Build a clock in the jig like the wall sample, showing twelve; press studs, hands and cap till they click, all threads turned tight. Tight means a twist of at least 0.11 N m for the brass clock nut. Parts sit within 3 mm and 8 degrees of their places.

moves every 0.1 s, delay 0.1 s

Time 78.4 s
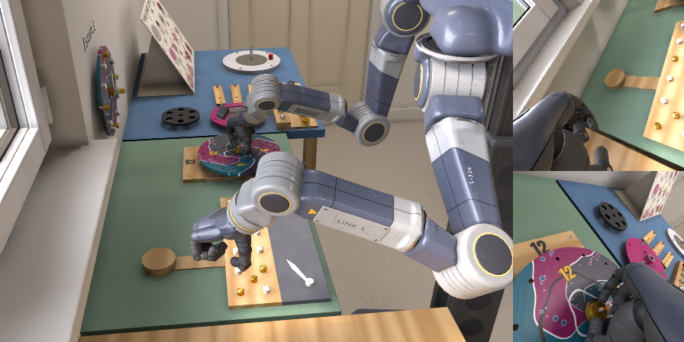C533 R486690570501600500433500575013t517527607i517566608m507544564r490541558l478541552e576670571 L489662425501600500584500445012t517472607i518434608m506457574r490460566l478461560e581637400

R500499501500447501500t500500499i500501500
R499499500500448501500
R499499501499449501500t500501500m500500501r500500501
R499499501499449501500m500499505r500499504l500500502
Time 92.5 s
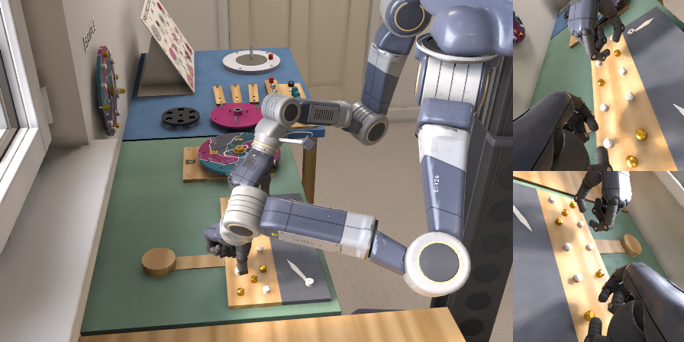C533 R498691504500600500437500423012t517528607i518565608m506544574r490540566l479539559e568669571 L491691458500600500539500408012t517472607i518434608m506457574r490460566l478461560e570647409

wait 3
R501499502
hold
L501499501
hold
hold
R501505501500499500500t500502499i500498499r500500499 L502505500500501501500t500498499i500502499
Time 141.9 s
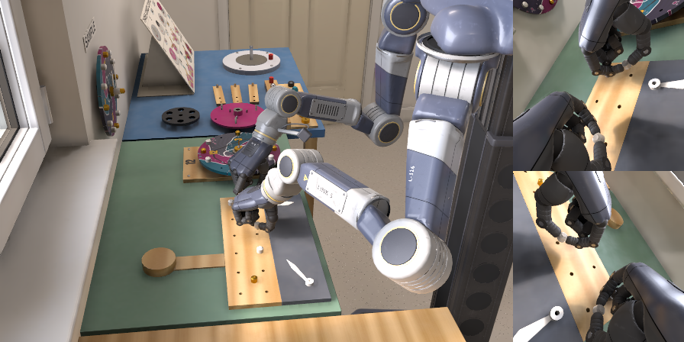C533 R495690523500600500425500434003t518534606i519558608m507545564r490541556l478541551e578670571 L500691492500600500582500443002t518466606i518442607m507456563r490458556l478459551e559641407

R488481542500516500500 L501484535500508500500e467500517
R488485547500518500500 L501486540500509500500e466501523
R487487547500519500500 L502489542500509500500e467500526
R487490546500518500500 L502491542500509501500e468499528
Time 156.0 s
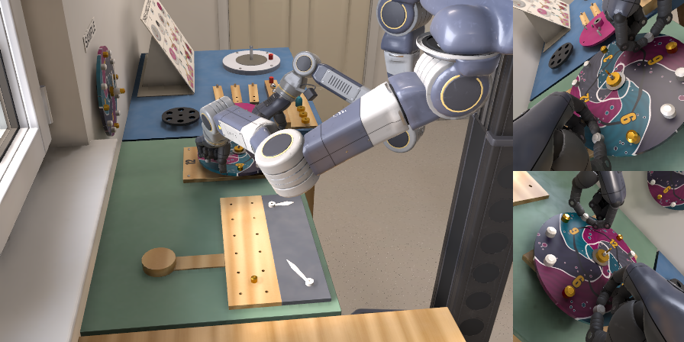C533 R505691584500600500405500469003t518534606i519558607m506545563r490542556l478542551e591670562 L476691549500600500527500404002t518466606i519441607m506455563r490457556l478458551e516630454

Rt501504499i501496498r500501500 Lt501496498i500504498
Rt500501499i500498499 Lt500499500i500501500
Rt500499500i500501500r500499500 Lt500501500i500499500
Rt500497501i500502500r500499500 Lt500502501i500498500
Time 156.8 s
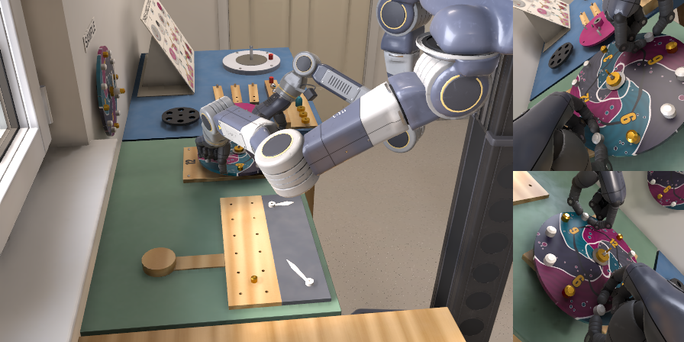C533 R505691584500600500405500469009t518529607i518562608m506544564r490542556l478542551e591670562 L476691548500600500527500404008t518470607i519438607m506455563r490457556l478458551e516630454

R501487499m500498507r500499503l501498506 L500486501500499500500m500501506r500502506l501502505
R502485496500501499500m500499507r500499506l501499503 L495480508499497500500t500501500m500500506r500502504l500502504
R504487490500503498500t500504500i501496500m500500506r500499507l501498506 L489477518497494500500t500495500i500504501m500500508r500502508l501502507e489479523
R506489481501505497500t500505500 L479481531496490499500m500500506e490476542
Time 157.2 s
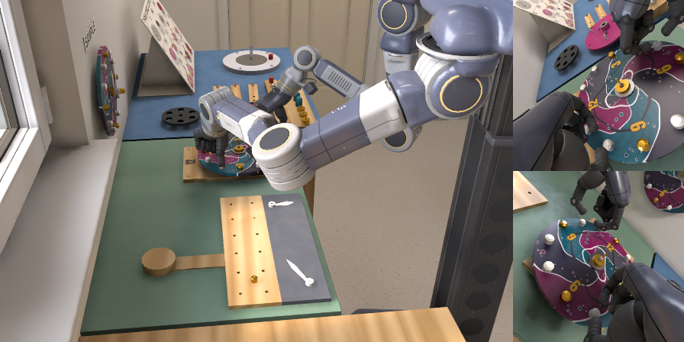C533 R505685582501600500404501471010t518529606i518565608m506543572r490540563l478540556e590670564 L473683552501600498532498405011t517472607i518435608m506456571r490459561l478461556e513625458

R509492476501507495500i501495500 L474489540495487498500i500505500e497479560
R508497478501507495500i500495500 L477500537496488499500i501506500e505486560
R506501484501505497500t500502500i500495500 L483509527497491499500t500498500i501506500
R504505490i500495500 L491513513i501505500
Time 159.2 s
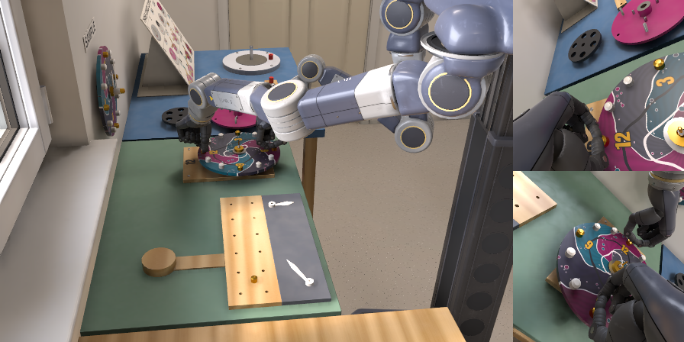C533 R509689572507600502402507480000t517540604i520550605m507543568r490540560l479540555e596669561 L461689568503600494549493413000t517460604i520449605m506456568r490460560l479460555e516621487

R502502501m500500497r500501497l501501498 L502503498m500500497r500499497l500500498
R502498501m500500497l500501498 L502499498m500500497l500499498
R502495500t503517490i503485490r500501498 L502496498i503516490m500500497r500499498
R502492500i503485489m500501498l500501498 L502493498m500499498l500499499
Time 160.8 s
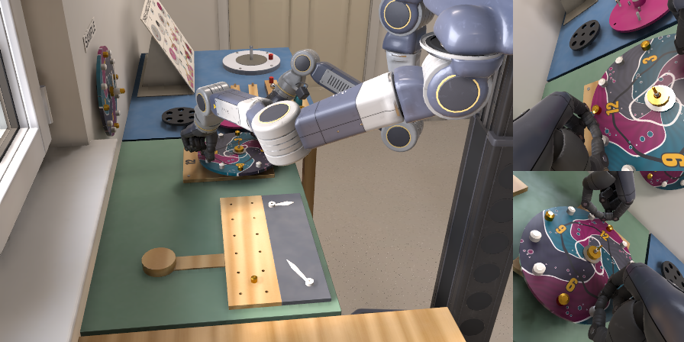C533 R505689584506600502401506485000t517539603i520550604m507545562r490543555l478542550e590670564 L466689556503600494551494414000t518460604i520450605m507454561r490456554l478457550e513623469

R501509499t501507499i501495500m500499505r500499504l501498504 L501511499t503482491l501501501
R501505499t502514495i502490496m500500502l501499502 L501507499
R501501498t503517492i502487493m500501499r500501499l501500500 L501503499m500501501
R502497498i501487493m500501498r500501498l500501498 L502500498
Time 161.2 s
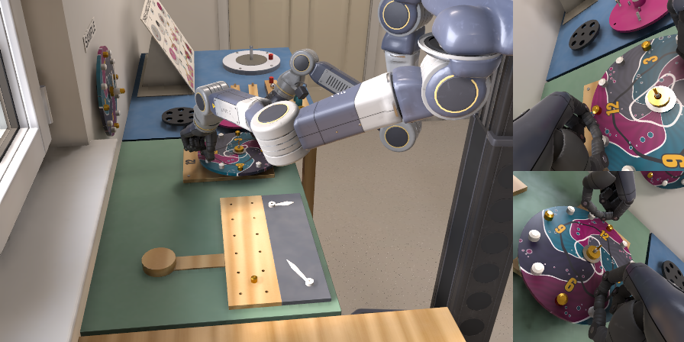C533 R505689584507600502401508485000t517540604i520550605m507544566r490542559l479540553e589670565 L466689556504600493551492414000t517460605i520450606m507454562r490457555l478458550e512623469

R502494500t504517491i503486491m500501498r500501498 L501496499t503482490i503515490e498494499
R501492500t504517490m500500498r500500498 L501493499t503482489
R500491500i504485489l500501499 L503491498
R493492506500501500500t504517489 L511493491
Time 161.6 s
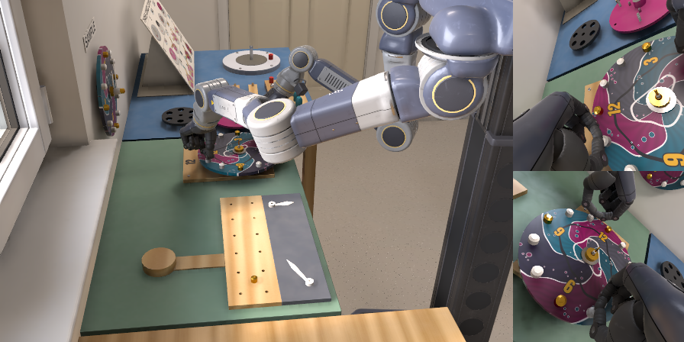C533 R504687584508600502401508485000t516541605i519550607m507545564r490543557l478541552e588670565 L466687556504600492551491414000t517459606i520449607m507455563r490457555l478458550e512622468

R485495514500503500500r499501499 L518496484
R480499518500504500500 L521500481
R481503517500504500500t503513492i503488492m500501498r500501498l500501498 L520503482t503485489i503514489m500499499
R489507510500503500500t503508495i502493495m500501497r500501498 L513507489t502489493i502510493m500499497r499499498l500499498
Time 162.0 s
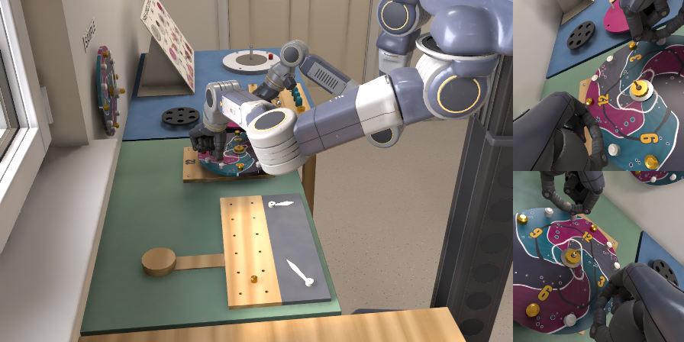C533 R497685590509600501401509489000t516541605i519550607m507545563r490543556l478542551e581670570 L473686550504600493551492415000t517459606i520449607m507455563r490457555l478458550e512622460

R497510503t502503498i501497498r500501498 L505510496t501494496i501505496
R501512500t501500500i501500500m500500499 L501511499t500500498i500500499m500499497e502504502
R501512499t501500499m500499503r500499502l501499502 L501513499t500500499m500501502r500500501l500501502e501503503
R502515499t501503498i500497499m500499505r500498504l501498504 L501517499t501493496i501506497m500502505r500501504l501502504e502505503
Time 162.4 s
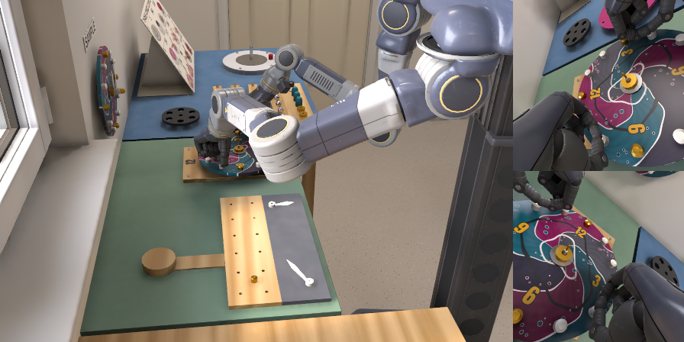C533 R495689592507600501401508491000t517540605i520550605m507545561r490544554l478543549e580670571 L475689548503600493551492415000t517460604i520449605m507454560r490456554l478457549e513624457

R501517499t502511495i501492496m500499505r500498505 L501518499t503486493i503512494
R501514499t503517491i502487492m500500502r500499502 L501515499t503482491i503514492m500500502r500501501l501500501
R502509499t503518492i503486493m500500499r500501499l500500499 L501511499r500500499
R502505499 L501507499i503515492m500499499
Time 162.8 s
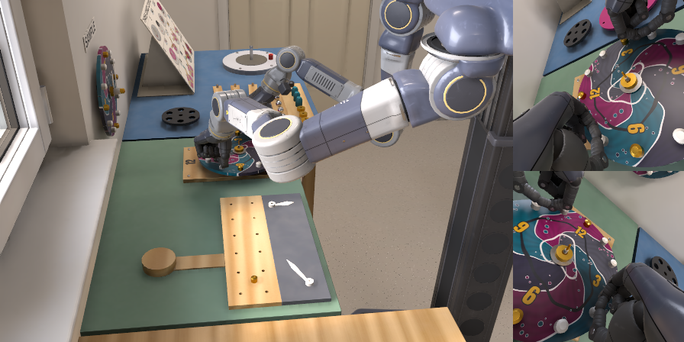C533 R495689592507600501401507491000t517539604i520550605m507545565r490542558l478541553e580670571 L475689548503600494551493414000t517460603i520449605m507456564r490457557l478459552e513624457

R502502499i503486492m500500498r500501498 L501503499l500500499
R502498499t503518490i503485490l500501499 L501499499t503482491i503516491
R502495499 L501496499m500500499
R501492500 L501493499t503482489
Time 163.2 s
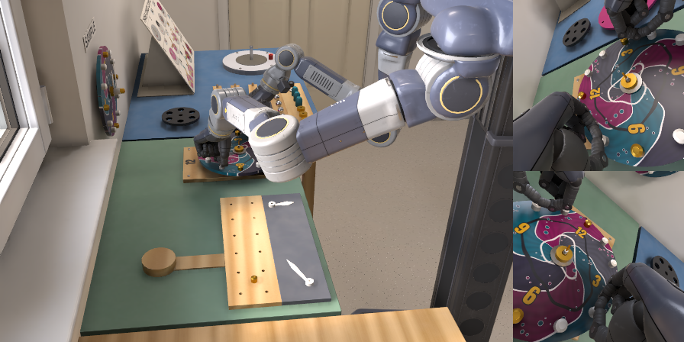C533 R495688592509600501401509491000t517541606i520550607m507545563r490543556l478542551e580670571 L476688548504600492551491415000t517459606i520450607m507455563r490457556l478459551e512624457

R501491500t504517489 L501492499i503516488
R502494499t503513492i503488492m500501498r500501498l500501498 L501494499
Rt502508495i502492495m500501497
Rt502503498i501497498r499501498 Lr500499499
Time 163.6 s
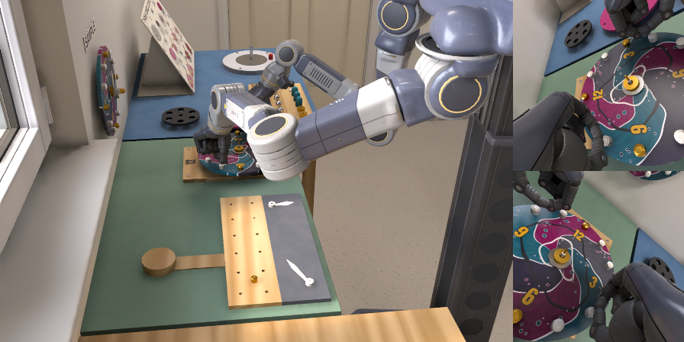C533 R496685592509600501401509491000t516541606i519550607m507545561r490544555l477543549e579670572 L475686548504600492551491415000t517459606i520450607m507455562r490457556l478459551e512623456

Rt501500499i501500500m500500499
Rt501500499m500499503r500499502l501499502 Lt503487491i503512491m500499498r500499498l500499499
Rm500499505r500498504l501498504 Lt502491494i502508494m500499497r500499498l500499498
R494499500i500500499m500499505r500498504l501498504 L508499498500499500500t501497497i501503498r500499498
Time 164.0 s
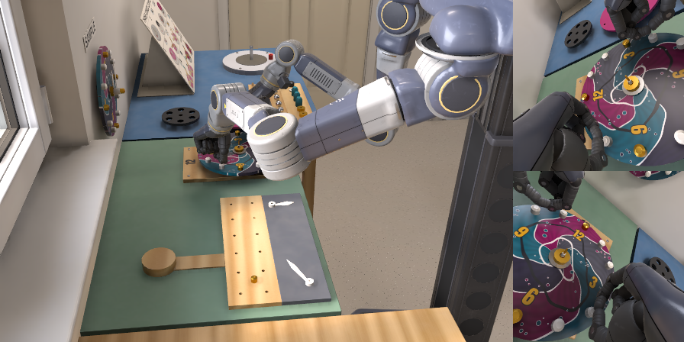C533 R496686592509600501401509491000t517539606i520551607m507545562r490543555l478542550e579670572 L475686548504600492551491415000t517459606i519450607m507454561r490456555l478458550e512623456

R483498502m500499504r500499503l501499503 L519497496500498500500t501500499i501500500m499500500r500500499
R475498504r500500502l501499502 L527498494501497500500m500501504r500501502l501501502e501500488
R473501505500499500500i500499500m500500502 L528500493500497500500m500502505r500502504l501501504
R480505504r500500501e487496513 L522504495500498500500i500500499m500501505r500502505l501502504
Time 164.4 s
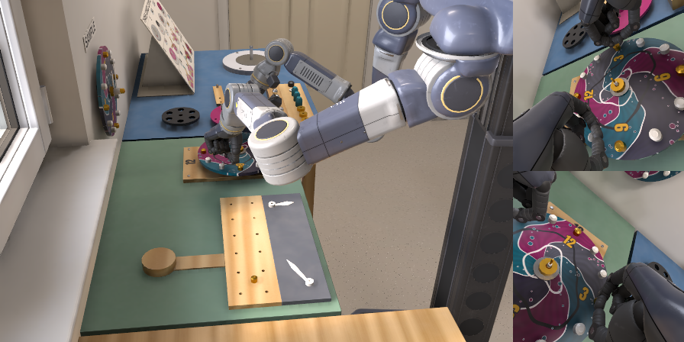C533 R486686593509600501401509490000t517539605i520552607m507544567r490542560l479540554e571669577 L485686547504600493554492416000t517460606i520449608m506455563r490457556l478458551e513623452

R491508502 L511509497m500501504l501501503
R499510500 L504511499l501501502
R501512499 L501512499m500500502r500500501
R502514499t501505498i500496498l500500501 L501513499t501496498i500504498r500500501l500500501
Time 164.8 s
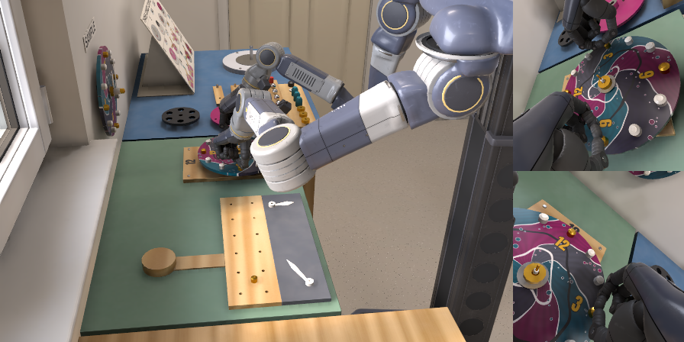C533 R483689594508600501401508490000t517539605i520551606m507544568r490542560l479540554e571668578 L488689546504600494555492417000t517460605i520448606m506456567r490458560l479460554e514626451

R502517499t502511495i501490495 L501517499t502489495i501510495
R502516499t503518491i502485491m500500499r500500499l500501499 Lt503483491i503515491m500500499r500500499l500499499
R502512499i503485492m500500497r500501497l501501498 L501512498t503482492i503515492m500500497r500499497l500499498
R502508499 L501507498
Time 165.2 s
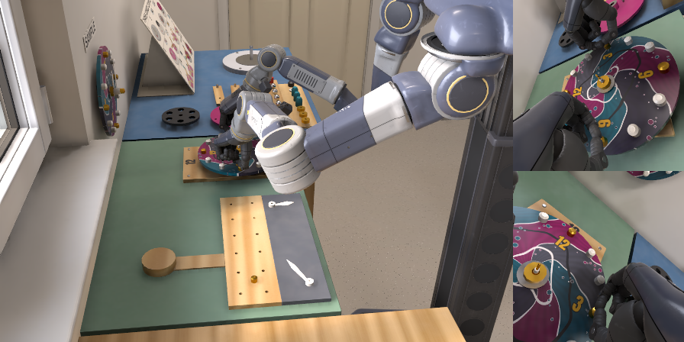C533 R483689594507600501401507490000t517540604i520550605m507544567r490542559l478541554e571668578 L488689547504600495555493417000t517460603i520449605m506456567r490458559l478459553e514626451

R502504499m500500497r500501497l500501498 L500504498m500500497r500499498l500499498
R503501499t504518491i503485491m500501498 L500500498t504482491i504516491m500499498r499499498
R503497500t504518490l500501498 L500497498t504482490m500499498
R502494500 L500494498i504516489
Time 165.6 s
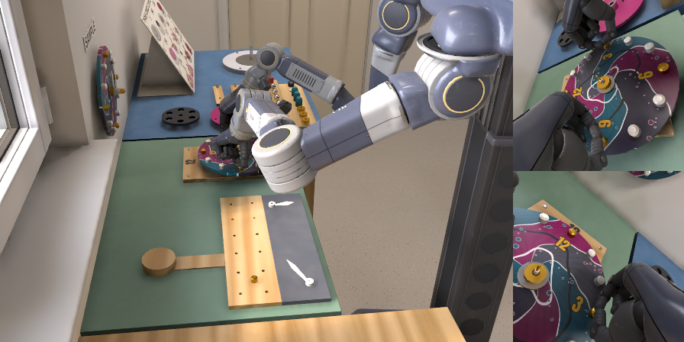C533 R483688594509600501401509490000t516541606i520550607m507545563r490543557l478542552e570668578 L488688546505600493555492417000t516459606i519449607m506455563r490457556l478458551e514626451

R502491500i503484488 L501491499e497492500
R496491497t504517488m500500499 L508491501t504482488i504516488l500500499
R485494493500501501500 L518494505
R477498491500502500500 L525498507
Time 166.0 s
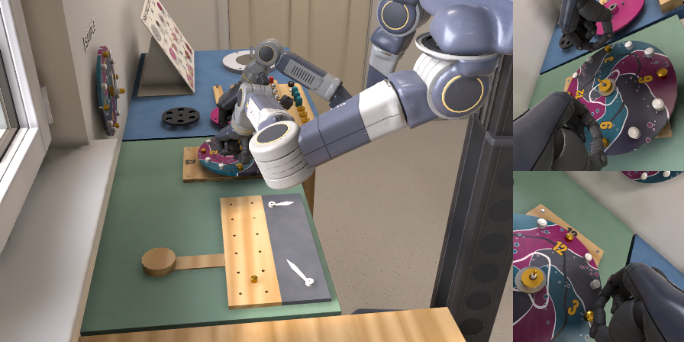C533 R480685593508600501401508491000t516541606i520550607m507545563r490543556l478542551e568667580 L491685547505600493555492417000t516458606i519449607m506455563r489457556l478458551e513624451

R474501491 L528501508t504483488
R480504493500501500500 L522505507
R491508496t504516490i503486490m500501499r500501498l500500499 L511509503t504484489i504515489m500500499r500499499
R499511498t503510493i502491493m500501497l500501498 L503511500t503489493i503510493m500499497r500499498l500499498e501503502
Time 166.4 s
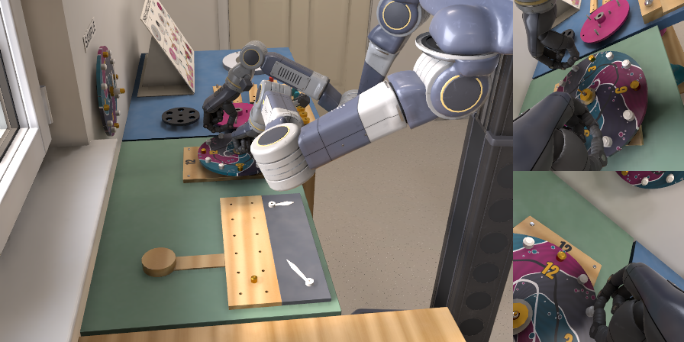C533 R472687590509600500401509492000t516541606i520550607m507545562r490543556l478542551e562666581 L499687551505600493555492417000t516458606i519449607m506455563r489457556l478458551e514627453

R502512499t502505496i501495496r500501498 L501512499t502494496i502506496r500499498e501502501
R502514499t502506496 L501514499r500499498
R502518499t503512493i502489493m500499502r499500501l500499501 L501517499t503487492i502512492m500501502r500501501l501501501
R502516499500500499500t504517491i503485491 L501516499t503483490i500513492l501501502
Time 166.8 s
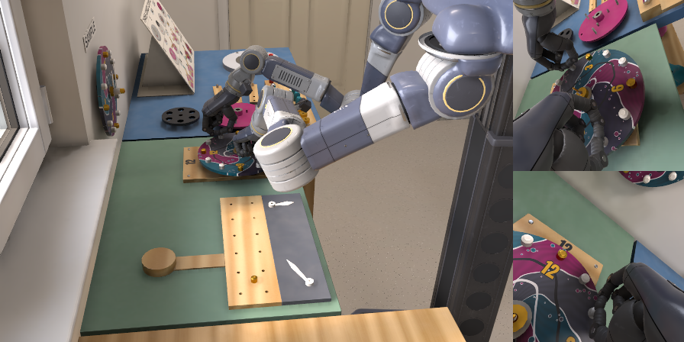C533 R471689590507600501400507493000t517540604i520550605m507546560r490544554l478543549e563666581 L499689551504600495555493417000t516459603i523451604m506454560r490456554l477457549e515627454

R502512499 L500512498t504483491i500513493
R502508499l501500501 L499507497i502515492
R502504499 L498504497498500499500t506483491
R503500499t504518491 L499500497i503515491
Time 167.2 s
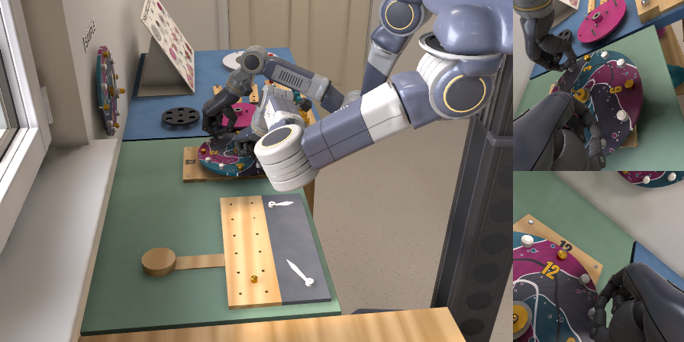C533 R471689590507600501401507493000t516540605i520550606m507545562r489544556l478542550e563666581 L500689551505600494555492417000t515459604i520450606m506455562r490457556l478458550e514627454

R503497499t504518490 L499496497t506482490i503515490
R502494499i503485489 L500493497
R502491500 L501491498
R498491495 L506491504t506485491i503513491m500500501
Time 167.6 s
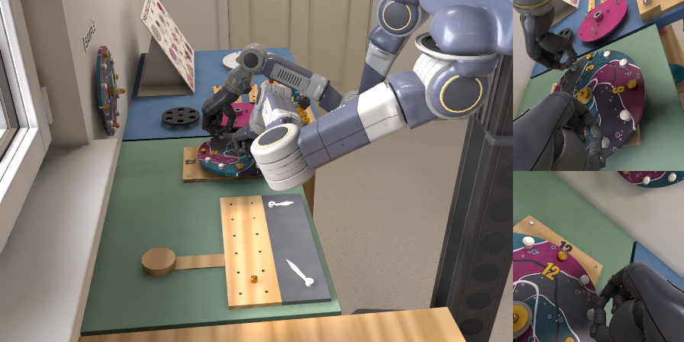C533 R472687590508600501401508493000t516541606i520550607m507545562r489544556l478542551e562666581 L499687550505600493555491417000t514458606i520450607m506455562r490457556l478458551e514626453

R490494486i503484488 L513494513t505486491r500500501l501500501
R484498480 L518498519500501500500i502512491m500500501e498498520
R482501479 L519502520i503512491m500500501e499499522
R486504483t504517488 L514505515m500500501
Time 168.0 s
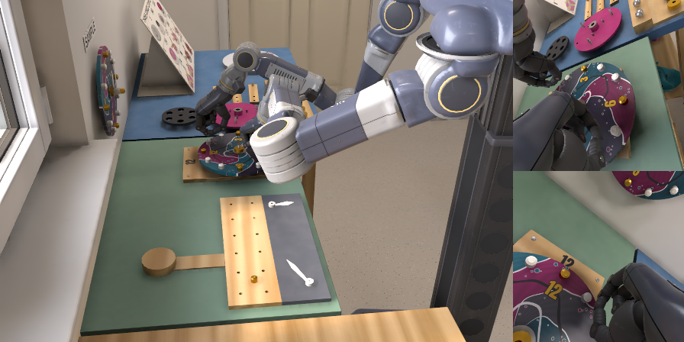C533 R466686582508600501401508493000t516541606i520550607m507545562r489544556l478542551e558664581 L505686558505600493554491416000t514458606i520450607m506455563r490457557l478458551e513626461

R494507492t504515490i503486490r500500499l500500499 L508508507t505487492i502511492m500500499r500500499
R500511498t503510493i502490493m500501498r500501498l500501498 L503511501t504491495i502507495m500499497r500499498l500499498
R501512499t502505496i501495496m500501497 L501512499t504496497i501503497
R502514499m500501498 L501514498t504494497i501505497r500499498
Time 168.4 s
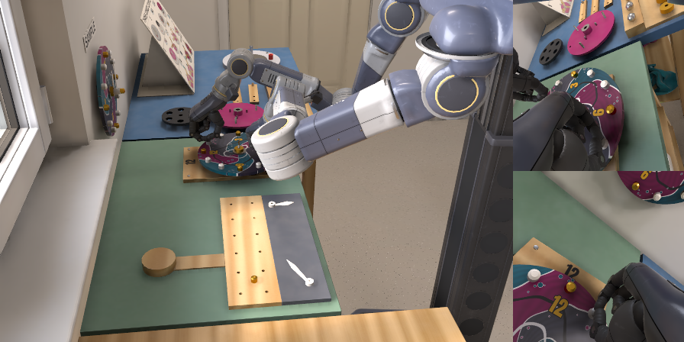C533 R464688580508600501401508493000t516541605i520550607m507546561r490544555l478543549e557664581 L507688560505600493554492416000t514459605i519450607m507455562r490456556l478458550e514627463

R502518500t503513493i502489493m500499502r500499501l501499502 L501517498t505487493i503511493m500501501r500501500l500501501
Rt504517491i503486491 Lt505483490i503515490m500501502r500501501
R502512500 L501512498t506482491
R502508500t504518491i503485491 L500508498i503515491
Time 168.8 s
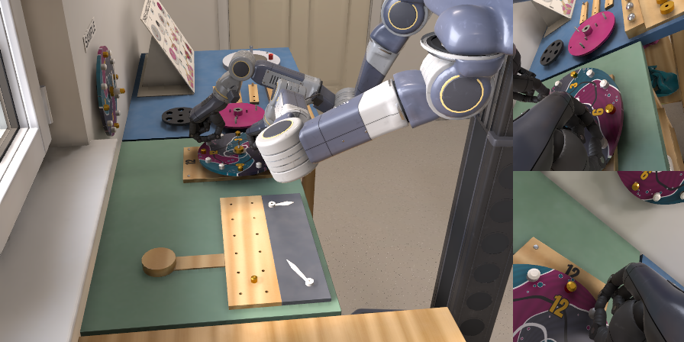C533 R464689580506600501400506493000t516540604i520550605m507545562r490543556l478542551e558664580 L507689560504600494554493416000t514459604i520450605m507455562r490457556l478458551e514628463

R502504500 L501504498
R502500500 L501500498
R502497500 L501497498
R502494500 L501494498i503516489e497493499
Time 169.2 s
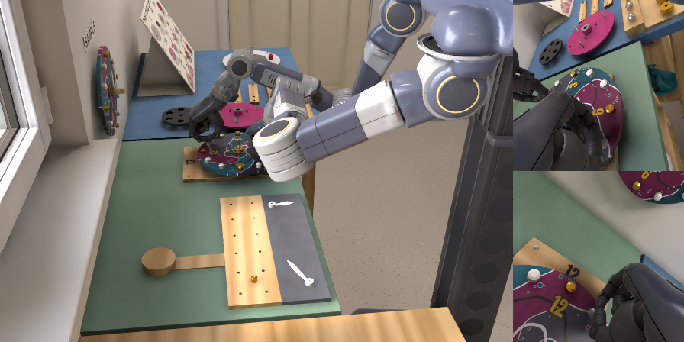C533 R464688580508600501401508493000t516541606i520550607m507545562r490543556l478542551e557664581 L507688560505600493554491416000t514458606i520450607m507455563r490457556l478458551e514628463

R502491500 L501491499i503515489
R502491500 L501492499t505487492i502512492
Lt505488492i502511492m500500501r500500501l501500501
Lm500500502
